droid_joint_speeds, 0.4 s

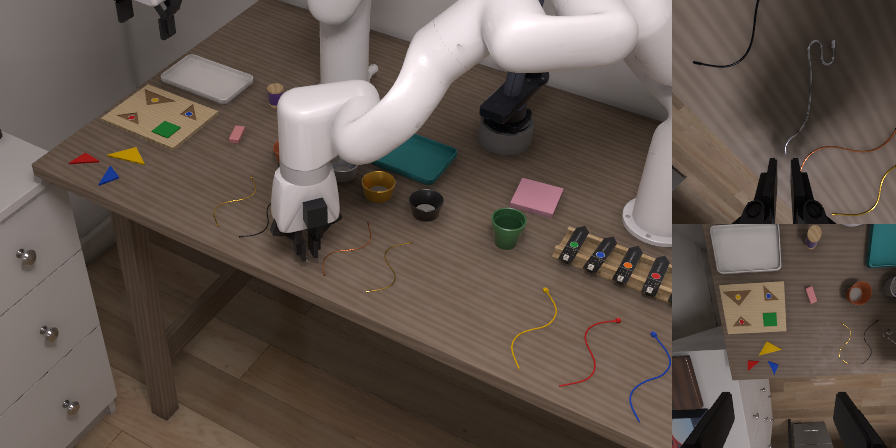R joints -69 -24 37 127 15 73 140, 402 -499 278, 0 0 -100, 0 100 0, 89. L joints 36 40 11 92 -10 49 -73, 491 -103 49, 0 0 -100, -82 57 0, 13. Camera 1395 598 1110, -61 -43 -67, -58 82 0

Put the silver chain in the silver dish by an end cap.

[0.00, 0.00, 0.00, 0.00, 0.00, 0.00, 0.00, 0.00, 0.00, 0.09, -0.01, 0.02, -0.03, -0.12, -0.01, 0.85]
